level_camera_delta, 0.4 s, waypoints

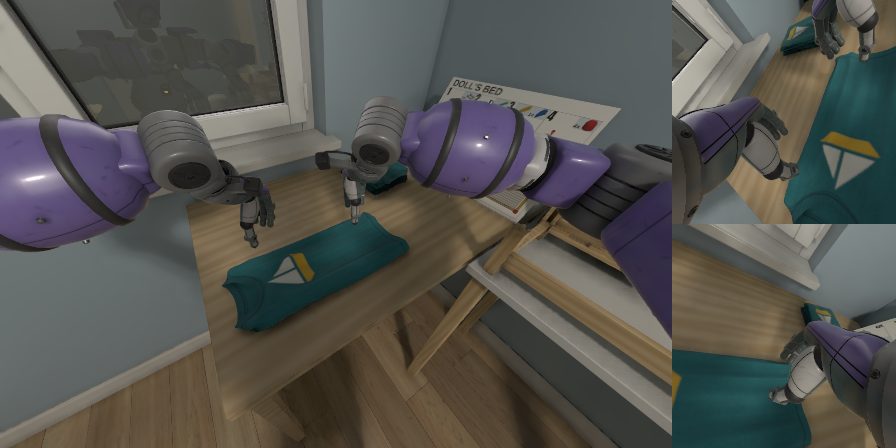R 37 319 397, 1 100 -9, -10 9 99, 50, tips 15 15 125, 21 79 125, 4 79 125, -12 80 121. L -153 319 329, -2 100 -10, -15 -10 -98, 50, tips 15 -14 124, 21 -79 125, 4 -79 126, -13 -80 121. Base. Head -12 42. Camera 1186, 0 67 74, 100 0 0

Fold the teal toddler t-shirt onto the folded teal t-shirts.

R483508448505535499499t500500500i500500500m500500500r500500500 L537507512505556497499t500500500i500500500m500500500r500500500 B500500500
